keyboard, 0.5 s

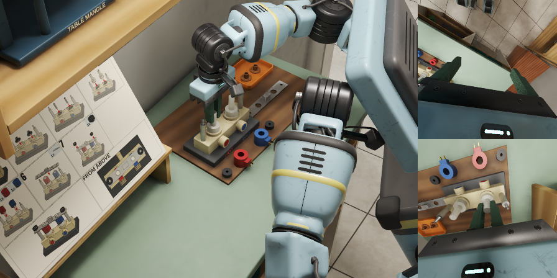R 3 993 1064, 0 100 0, -63 0 -78, 14. L 169 809 670, 0 100 0, -26 0 -97, 110. Base. Camera 1110, 0 71 70, 100 1 0

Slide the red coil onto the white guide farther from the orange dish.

R> r6 z12
